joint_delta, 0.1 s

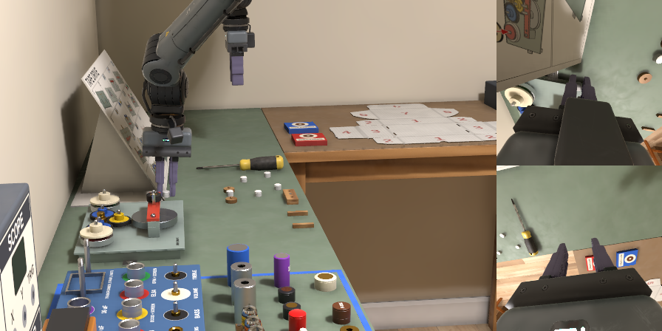R joints 38 57 -106 123 -43 -53 -44, 143 -229 183, 0 0 -100, 1 -100 0, 46. L joints 20 37 -71 77 -37 -40 9, 318 230 41, 6 0 -100, -100 -1 -6, 14. Torso joints 718. Base. Camera 267 1793 526, -7 -96 -27, -100 8 -2

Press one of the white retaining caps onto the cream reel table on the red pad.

R500500500500499500501500 L509546537562425498539486
